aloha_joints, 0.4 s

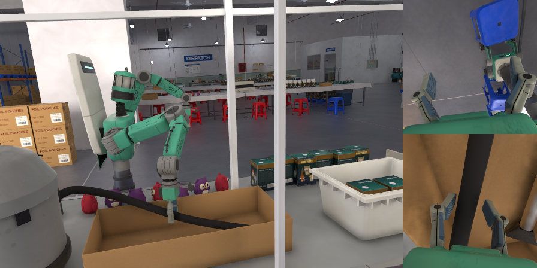R joints 112 12 -72 105 76 -58 -93, 279 -714 82, 0 -10 -99, -31 -95 10, 50. L joints 158 2 -2 104 -1 -54 -2, 481 315 255, 0 0 -100, 0 -100 0, 116. Torso joints 219. Base. Camera 247 -1736 646, 16 96 -22, 98 -18 -6
[2.752, 0.042, -0.041, 1.807, -0.026, -0.943, -0.039, 1.00, 1.953, 0.210, -1.253, 1.830, 1.318, -1.014, -1.615, 0.43, 0.219, 0.000, 0.000, 0.000]

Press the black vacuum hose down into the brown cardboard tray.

[2.753, 0.042, -0.041, 1.807, -0.026, -0.942, -0.039, 1.00, 1.956, 0.210, -1.253, 1.833, 1.319, -1.012, -1.618, 0.11, 0.219, 0.000, 0.000, 0.000]
